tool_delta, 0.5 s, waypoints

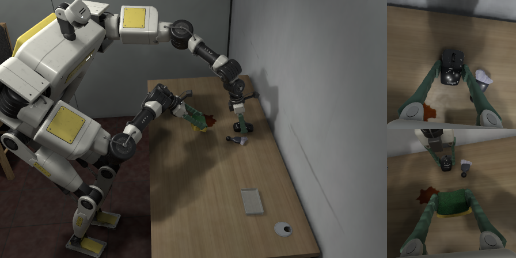R 32 1108 1383, 72 68 13, 17 1 -98, 72. L 244 1183 1433, 24 97 1, 4 0 -100, 54. Camera 1204, 0 64 77, 100 0 0

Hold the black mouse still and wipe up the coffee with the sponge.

R521369538549521466499 L499500502500500500497
